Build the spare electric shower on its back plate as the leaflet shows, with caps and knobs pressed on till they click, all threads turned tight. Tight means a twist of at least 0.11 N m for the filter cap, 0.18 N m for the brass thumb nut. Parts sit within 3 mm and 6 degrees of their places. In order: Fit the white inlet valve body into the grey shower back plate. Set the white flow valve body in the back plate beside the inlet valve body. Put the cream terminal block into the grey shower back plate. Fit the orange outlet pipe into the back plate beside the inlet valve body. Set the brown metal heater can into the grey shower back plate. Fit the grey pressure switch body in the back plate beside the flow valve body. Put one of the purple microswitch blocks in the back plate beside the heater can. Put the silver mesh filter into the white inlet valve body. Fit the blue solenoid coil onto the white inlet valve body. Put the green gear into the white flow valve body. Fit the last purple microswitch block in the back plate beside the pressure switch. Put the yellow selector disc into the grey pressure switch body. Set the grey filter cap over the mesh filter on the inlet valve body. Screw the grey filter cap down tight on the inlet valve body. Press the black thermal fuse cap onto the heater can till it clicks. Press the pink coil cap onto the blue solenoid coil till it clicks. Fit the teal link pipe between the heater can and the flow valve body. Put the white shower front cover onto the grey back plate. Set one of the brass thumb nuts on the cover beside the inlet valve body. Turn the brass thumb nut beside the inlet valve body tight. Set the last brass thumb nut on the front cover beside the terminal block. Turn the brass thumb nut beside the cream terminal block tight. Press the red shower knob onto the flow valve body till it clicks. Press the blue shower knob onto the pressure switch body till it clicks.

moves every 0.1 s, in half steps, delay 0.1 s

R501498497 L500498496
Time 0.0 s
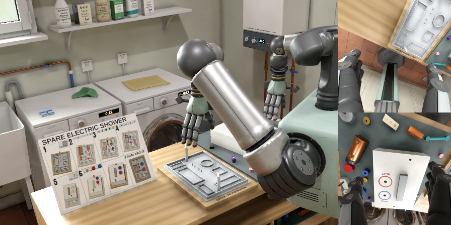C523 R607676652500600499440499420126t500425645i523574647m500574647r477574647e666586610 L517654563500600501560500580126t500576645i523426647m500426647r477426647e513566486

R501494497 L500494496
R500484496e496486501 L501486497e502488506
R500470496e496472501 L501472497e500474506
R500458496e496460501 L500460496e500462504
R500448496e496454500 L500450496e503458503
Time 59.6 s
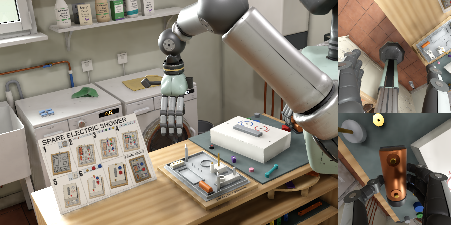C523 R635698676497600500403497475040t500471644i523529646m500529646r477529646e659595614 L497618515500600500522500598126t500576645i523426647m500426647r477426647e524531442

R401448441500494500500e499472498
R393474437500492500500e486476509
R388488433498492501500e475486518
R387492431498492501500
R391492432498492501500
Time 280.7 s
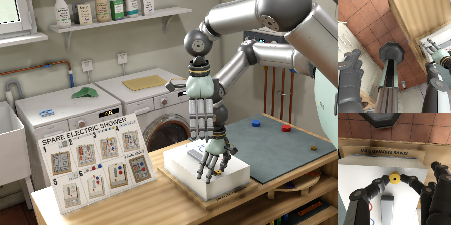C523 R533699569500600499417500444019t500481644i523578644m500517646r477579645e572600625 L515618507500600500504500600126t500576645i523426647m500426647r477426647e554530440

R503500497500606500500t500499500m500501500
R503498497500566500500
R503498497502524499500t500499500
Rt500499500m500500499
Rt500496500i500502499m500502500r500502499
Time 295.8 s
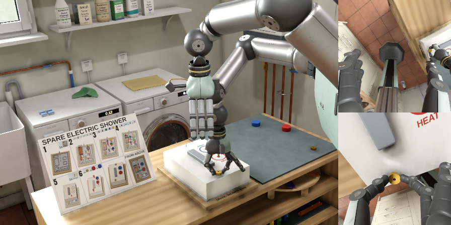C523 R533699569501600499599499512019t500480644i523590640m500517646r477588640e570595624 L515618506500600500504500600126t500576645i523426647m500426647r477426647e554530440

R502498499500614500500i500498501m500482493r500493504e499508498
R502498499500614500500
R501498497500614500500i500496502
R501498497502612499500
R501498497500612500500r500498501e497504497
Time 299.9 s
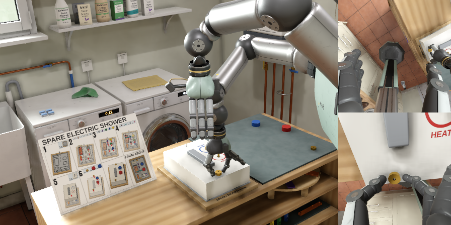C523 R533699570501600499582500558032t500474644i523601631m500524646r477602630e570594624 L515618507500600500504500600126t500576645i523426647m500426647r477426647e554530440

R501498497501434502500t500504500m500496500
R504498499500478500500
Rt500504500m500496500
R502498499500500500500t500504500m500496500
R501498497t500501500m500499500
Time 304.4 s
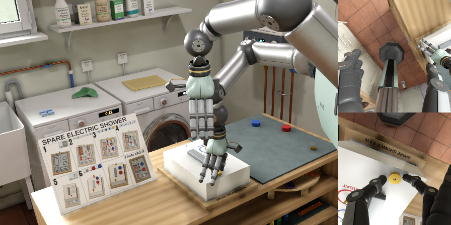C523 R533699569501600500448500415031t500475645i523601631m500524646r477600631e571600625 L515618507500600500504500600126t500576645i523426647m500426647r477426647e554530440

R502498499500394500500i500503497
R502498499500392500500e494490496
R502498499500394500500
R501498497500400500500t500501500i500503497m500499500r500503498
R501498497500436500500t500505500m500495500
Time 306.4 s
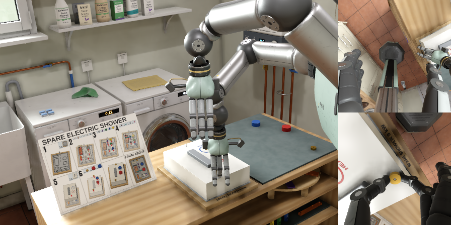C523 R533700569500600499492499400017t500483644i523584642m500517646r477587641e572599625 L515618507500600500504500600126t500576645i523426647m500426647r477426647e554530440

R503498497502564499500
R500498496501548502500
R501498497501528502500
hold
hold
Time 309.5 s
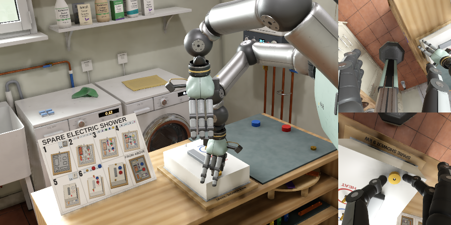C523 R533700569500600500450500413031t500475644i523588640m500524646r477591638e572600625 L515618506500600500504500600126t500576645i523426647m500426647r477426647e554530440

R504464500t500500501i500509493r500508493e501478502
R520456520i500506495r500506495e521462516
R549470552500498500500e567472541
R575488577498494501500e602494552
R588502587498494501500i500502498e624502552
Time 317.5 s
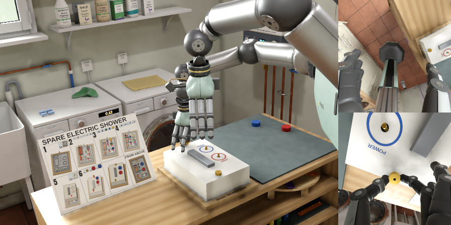C523 R504698631498600497454496411018t500481645i523577645m500517646r477578645e574599627 L515618507500600500504500600126t500576645i523426647m500426647r477426647e554530440

hold
hold
R501500497499500498500
R499504498498500494500
R499506498
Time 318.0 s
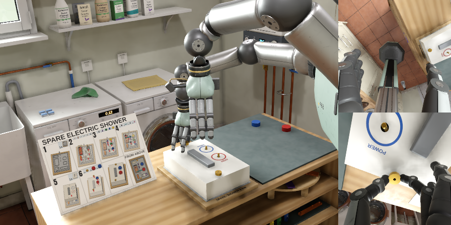C523 R504698632499600496454496412018t500481645i523577645m500517646r477578645e573600626 L515618507500600500504500600126t500576645i523426647m500426647r477426647e554530440

R501504497499508498500
R503500497500542500500
R503498497500578500500
R504500499500596500500
R504500499500600500500
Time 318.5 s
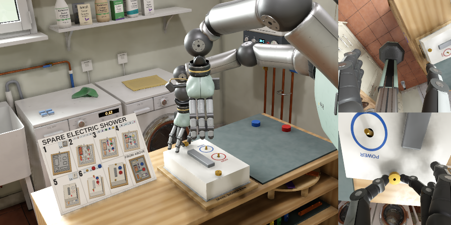C523 R503699632500600495430497429019t500481645i523577645m500517646r477578645e572602625 L515618506500600500504500600126t500576645i523426647m500426647r477426647e554530440

R503498497500600500500
R503500497499600503500e507506506
R503500497499602503500
R503498497498600501500
R503500497500600500500
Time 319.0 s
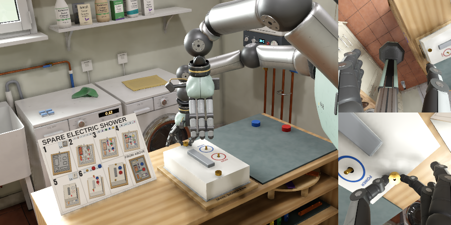C523 R504699632496600497403497525018t500481645i523577645m500517646r477578645e576604627 L515618506500600500504500600126t500576645i523426647m500426647r477426647e554530440

R503500497500600500500t500509497m500487496
R503500497500600500500t500503499m500496499
R503500497500592500500t500499500m500501500
R503500497501560502500
Rt500499500
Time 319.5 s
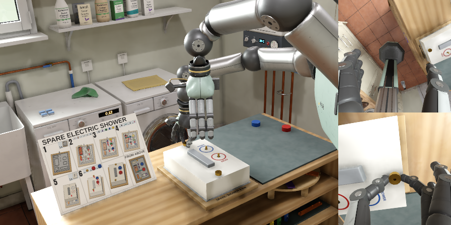C523 R504699632495600500452498588020t500480645i523577645m500519646r477578645e577607627 L515618506500600500504500600126t500576645i523426647m500426647r477426647e554530440

R504498499t500499500m500500499
R504496499500500500500t500496500i500503499m500502500r500503499
Rt500495500m500504500
Rt500495500
R501496497499492498500t500497500i500510494r500510495
R501494497500452494500i500514492r500516491e474492486
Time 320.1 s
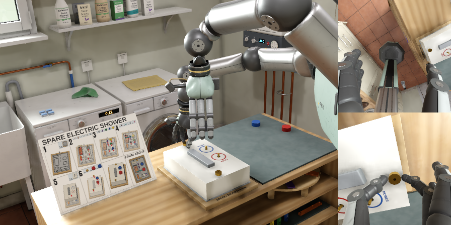C523 R504699632495600501461497592029t500475645i523580644m500522646r477580644e578608628 L515618507500600500504500600126t500576645i523426647m500426647r477426647e554530440

R499492496498410490500i500514492r500516490
R499492496500390494500i500512491r500512491
R503496497501388497500i500509493r500507494e485480493
R506496498502388499500i500504496r500506495
R504494499500386500500i500507494e492480495
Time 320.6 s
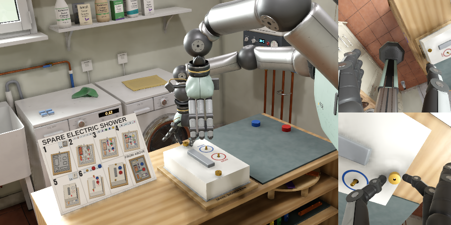C523 R503699631500600499407501538032t500474645i523597634m500524646r477599632e573604625 L515618506500600500504500600126t500576645i523426647m500426647r477426647e554530440

R504498499500386500500i500504496
R501498497500384500500
R503498497500386500500i500502498
R503496497500394500500t500502500
R504498499500434500500t500505500m500496500
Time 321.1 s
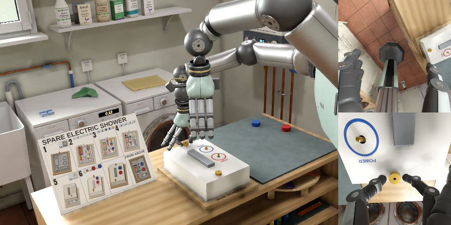C523 R504699631500600499423500437032t500474645i523602630m500524646r477603629e572600625 L515618507500600500504500600126t500576645i523426647m500426647r477426647e554530440

hold
R503498497t500505500
Rt500504500m500496500
Rt500503499i500499501m500496499
Rt500507497i500495505m500489496r500497503
Rt500512495i500494505m500482493r500494505
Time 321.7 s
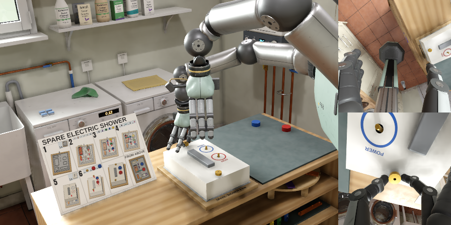C523 R504699632500600499444499417023t500479645i523603629m500520646r477603629e572599625 L515618507500600500504500600126t500576645i523426647m500426647r477426647e554530440

Ri500494505r500493505
R503496497501504502500t500512496i500494505m500482494r500494505
R503498497501518502500i500494505m500483494r500494505
R501498497500556500500i500493505r500493505e489502493
R501498497500592500500
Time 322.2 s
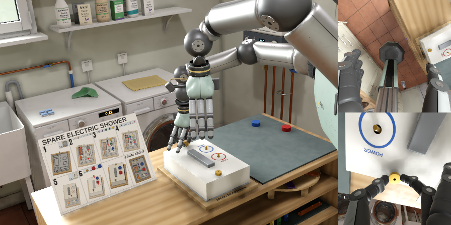C523 R504699631500600499439499421020t500480644i523595636m500518646r477595635e573600626 L515618507500600500504500600126t500576645i523426647m500426647r477426647e554530440

R501498497500608500500
R502498499500616500500i500496502r500495503
R502498499500614500500i500496503r500494503
R504498499500614500500i500495503e494508496
R504498499500614500500r500496502e490498495
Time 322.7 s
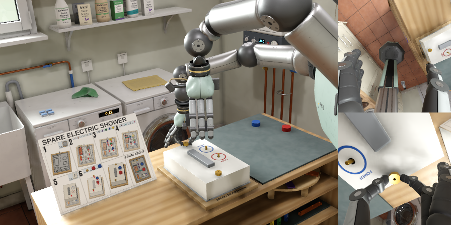C523 R503699632500600499400500506020t500480644i523587641m500518646r477586641e573603625 L515618506500600500504500600126t500576645i523426647m500426647r477426647e554530440

R501498497500616500500t500509497i500499500m500487495r500498501
R503498497500614500500t500503499i500502499m500495499r500501500
R504498499500608500500t500499500i500503498m500501500r500502499
R504498499500568500500
R501498497500524500500t500499500m500501500
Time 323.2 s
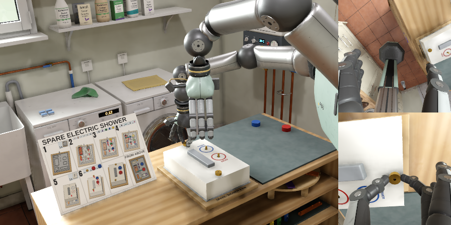C523 R503699632500600499456501590021t500480644i523586642m500519646r477584643e573604625 L515618507500600500504500600126t500576645i523426647m500426647r477426647e554530440

R501496497t500499500m500501500
Rt500497500m500503500
Rt500496500
Rt500497500i500502499r500502499
R503498497500494500500t500498500i500509494m500502500r500510494
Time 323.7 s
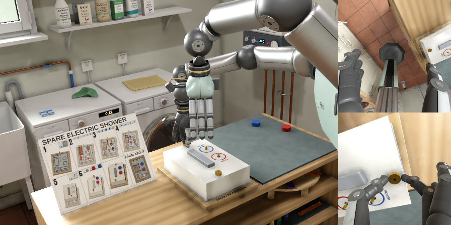C523 R503699632500600499465501594027t500477644i523587641m500521646r477584642e573605625 L515618506500600500504500600126t500576645i523426647m500426647r477426647e554530440

R505496496501456502500i500512492r500513491
R505496496501416502500t500499500i500511492r500512492e494486500
R503496497500400500500i500508493m500501500r500509493
R503496497500394500500i500505496r500507495
R503496497500392500500i500503497
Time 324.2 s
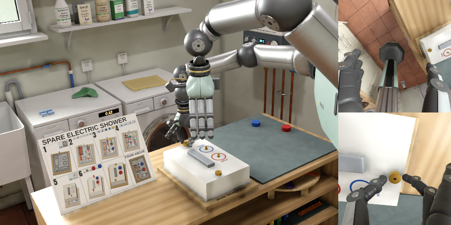C523 R504699632500600499424501565031t500475645i523600632m500523646r477598633e573602626 L515618507500600500504500600126t500576645i523426647m500426647r477426647e554530440

R504496499500392500500r500502498
R503498497500394500500i500504497
R503498497500394500500t500499500r500502498e489486493
R503496497500394500500r500503497
R503496497500402500500t500501500i500501499r500503498
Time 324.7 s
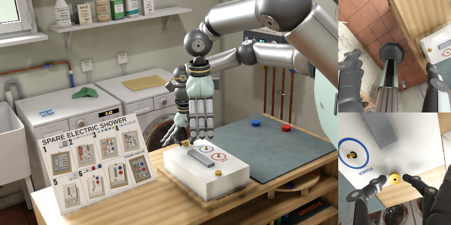C523 R504699631500600499402500480031t500475645i523601631m500524646r477600631e572599625 L515618507500600500504500600126t500576645i523426647m500426647r477426647e554530440

R504498499500440500500t500504500m500496500
R504498499500478500500
Rt500504500
Rt500504500m500496500
Rt500501500m500498500
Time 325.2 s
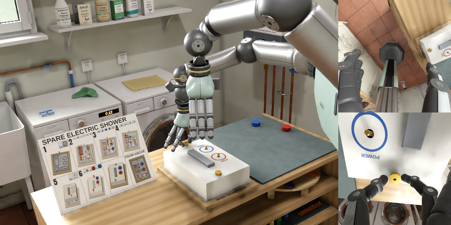C523 R504699631500600499429500430026t500477645i523603629m500521646r477602629e572598625 L515618506500600500504500600126t500576645i523426647m500426647r477426647e554530440

Rt500505498i500496503m500491497r500496503
Rt500507497i500494505m500487495r500494505
Rt500505498i500494505m500491497r500494505
R501498497501506502500t500506498i500494505m500490497r500494505
R501498497501518502500i500494505r500494505
R504498499500550500500i500493505m500490497r500493505
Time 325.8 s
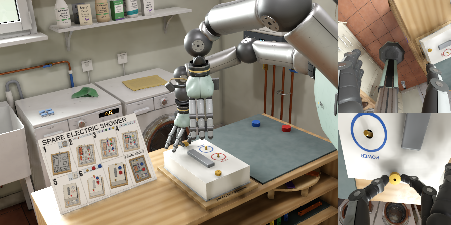C523 R504699631500600499427499431021t500480644i523596634m500519646r477596634e572598625 L515618506500600500504500600126t500576645i523426647m500426647r477426647e554530440

R502498499500584500500t500507498i500493504m500489497r500493504
R502498499500600500500i500494504m500488496r500493504e494510496
R502498499500604500500t500509497i500493504m500486495r500493504
R504498499500604500500t500510497i500493504m500484494r500493504
R504498499500604500500t500511496i500495503m500483493r500493504
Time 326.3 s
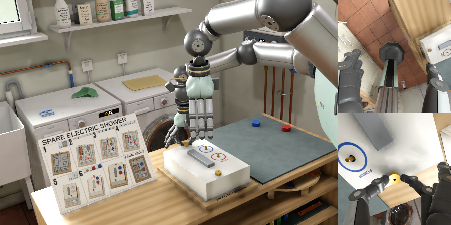C523 R503699631500600499401500488021t500480644i523588640m500518646r477587640e572600625 L515618506500600500504500600126t500576645i523426647m500426647r477426647e554530440

R504498499500604500500i500496502r500494503
R504498499502602499500t500508497m500487495r500497501
R504498499500602500500t500503499i500500499m500495499r500501499e490508495
R503498497500596500500t500499500i500502499m500501500r500504498
R503498497500560500500
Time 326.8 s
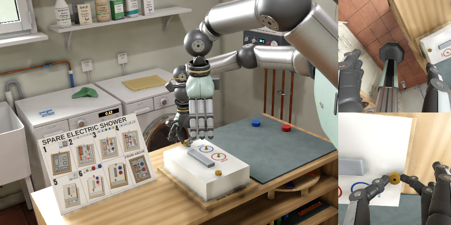C523 R503699632500600499442501581020t500480644i523581644m500519646r477579644e573604625 L515618506500600500504500600126t500576645i523426647m500426647r477426647e554530440

R503498497500520500500t500499500m500501500
Rt500498500m500501500
Rt500497500m500503500
Rt500497500
Ri500506496r500507496
R501496497500494500500t500498500i500512492m500502500r500513492
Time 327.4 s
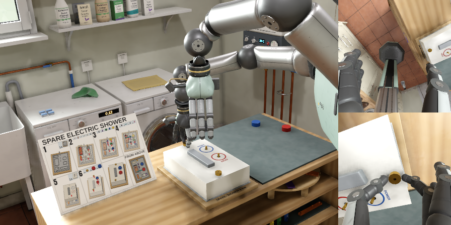C523 R504699632500600499465501594027t500477644i523583643m500522646r477583643e573604625 L515618507500600500504500600126t500576645i523426647m500426647r477426647e554530440

R501496497500458500500t500498501i500513491r500513491
R500496496501420502500i500512491r500512491
R502496495501400502500i500509493m500501501r500509493
R503496497500398500500t500499500
R504496499500398500500i500504497e490482495
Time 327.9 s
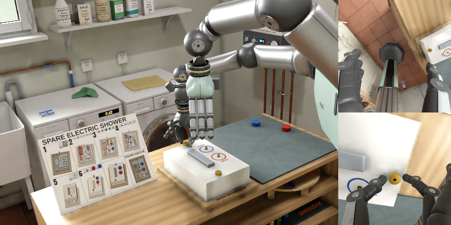C523 R503699631500600499419500559032t500475645i523599632m500524646r477600631e573603626 L515618506500600500504500600126t500576645i523426647m500426647r477426647e554530440

R504496499500396500500r500501499
R504496499500398500500
R503498497500400500500
R503498497500400500500
R503496497500404500500t500501500m500497499
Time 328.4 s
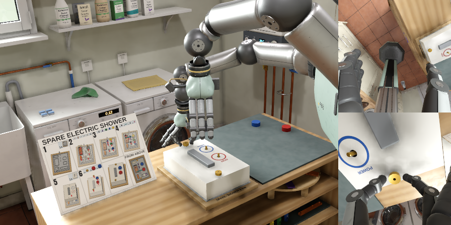C523 R503699631500600499406500467032t500474645i523602629m500524647r477602629e572600625 L515618506500600500504500600126t500576645i523426647m500426647r477426647e554530440

R503496497500440500500t500504500m500494499
Rm500494500
Rt500504500
R504498499501500502500t500504500m500497500
Rt500503499m500496498
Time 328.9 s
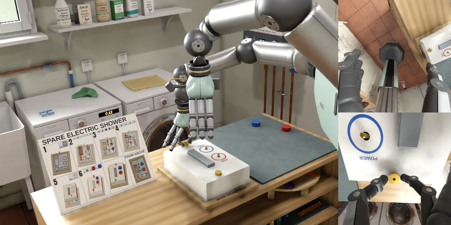C523 R503699631500600499423499436024t500477645i523602629m500519647r477602629e572598625 L515618506500600500504500600126t500576645i523426647m500426647r477426647e554530440

Rt500506498i500495504m500490496r500495504
Rt500508497i500494505m500486494r500494505
Ri500494505m500486495r500494505
R501498497502506499500t500508497i500494505m500486495r500494505
R501498497500518500500i500494505r500494505
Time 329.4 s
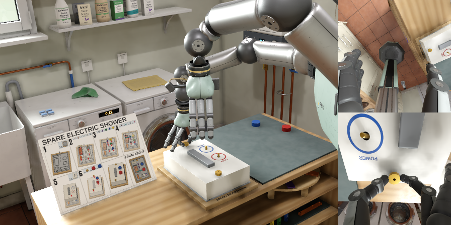C523 R504699631500600499423499436021t500479644i523597634m500518646r477597634e573598626 L515618506500600500504500600126t500576645i523426647m500426647r477426647e554530440

R502498499500548500500i500493505r500493505
R502498499500580500500i500493504r500493504e492504495
R502498499500596500500t500509497m500485495r500494504
R503498497500600500500t500510497i500495503m500483494r500494504
R504498499500602500500t500512496i500493504m500482493r500493504
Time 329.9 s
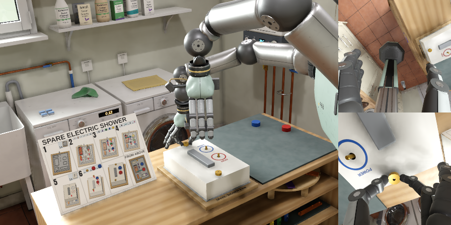C523 R503699631500600499400500492020t500479644i523587640m500517646r477588640e572599625 L515618506500600500504500600126t500576645i523426647m500426647r477426647e554530440

R504498499500600500500i500493504r500496502
R504498499500598500500
R504498499500600500500t500508497i500498501m500487495
R503498497500600500500t500503499i500502499m500495499
R505498496500594500500t500499500m500500501e494504496
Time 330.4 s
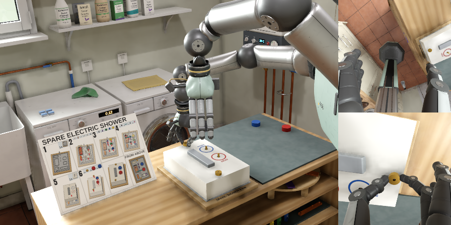C523 R503699632500600499435500576020t500480644i523581644m500517646r477583643e573603625 L515618506500600500504500600126t500576645i523426647m500426647r477426647e554530440

R505498496500556500500m500501500
R503496497500522500500t500498500
Rt500498500m500500499
R500498496t500496500m500502499
Rt500498500
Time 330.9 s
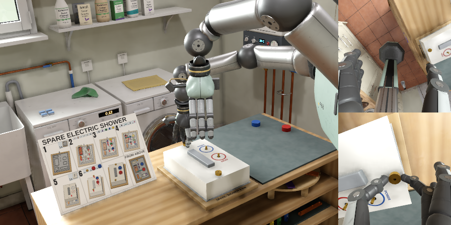C523 R503699632500600499466501594024t500478644i523583643m500520646r477583643e573604625 L515618507500600500504500600126t500576645i523426647m500426647r477426647e554530440

Rm500502499
R504496499500492500500m500501500
R504496499500454500500t500499501i500510494m500502501r500510494
R506496498502416499500i500513492m500502501r500513491
R506496498502396499500t500498501i500513491m500502501r500513491
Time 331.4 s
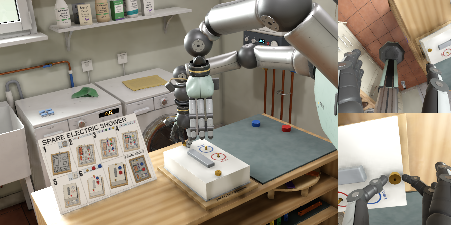C523 R503699631500600499445501584029t500476644i523587641m500522646r477587641e573604625 L515618507500600500504500600126t500576645i523426647m500426647r477426647e554530440

R504496499500394500500i500510492r500511491
R501496497500394500500t500499500i500508493r500508494
R501496497500394500500
R503496497500392500500r500503498e494486496
R506498498500392500500r500501499
